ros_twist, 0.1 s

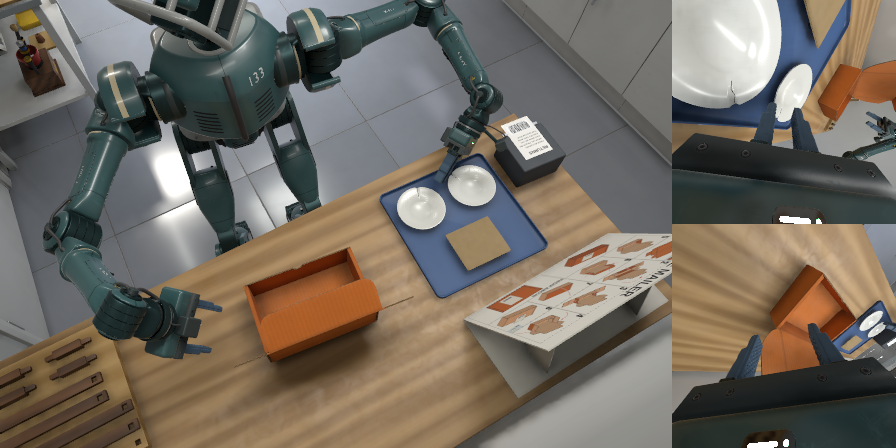R 572 -185 197, 0 42 -91, -80 55 25, 65. L 362 414 56, 41 -65 -64, 34 -54 77, 22. Base. Camera 910 -34 1121, -44 14 -89, 36 93 -3

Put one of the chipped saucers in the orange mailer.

right_twist: {linear: {x: 0.000, y: 0.000, z: 0.000}, angular: {x: 0.00, y: 0.00, z: 0.00}}
right_gripper: {position: 0.065}
left_twist: {linear: {x: 0.012, y: -0.024, z: -0.083}, angular: {x: 0.00, y: 0.00, z: 0.00}}
left_gripper: {position: 0.022}
cmd_vel: {linear: {x: 0.000, y: 0.000}, angular: {z: 0.00}}
